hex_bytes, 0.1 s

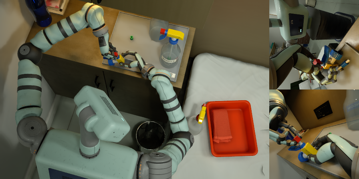R -50 1322 606, -96 29 5, 6 3 100, 18, tips 12 27 103, 20 57 105, 4 58 103. L -76 1267 609, 58 82 -2, 8 -3 100, 5, tips 13 -27 104, 13 -51 105, 5 -38 54. Base. Camera 2150, 0 94 34, 100 0 0

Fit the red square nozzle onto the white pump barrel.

800800800800800800F798008008008008008008008008008047FF80C800800800FFF8007CD7E680D8337E6800800800800800800
